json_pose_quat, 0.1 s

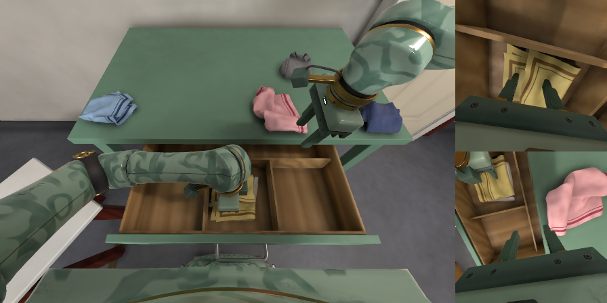R 454 -180 858, 9 14 -99, 100 1 10, 49. L 346 -7 683, -1 -5 -100, 100 0 -1, 49. Base. Head 0 60. Camera 212 0 1186, 50 0 -87, 0 -100 0
{"right": {"position": [0.454, -0.180, 0.858], "rotation": [0.017, -0.700, -0.709, -0.084], "gripper": 0.049}, "left": {"position": [0.346, -0.007, 0.683], "rotation": [0.014, 0.706, 0.708, -0.019], "gripper": 0.049}, "base": [0.000, 0.000, 0.000], "head": [0.001, 1.047]}

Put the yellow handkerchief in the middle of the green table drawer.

{"left": {"position": [0.347, -0.007, 0.681]}}
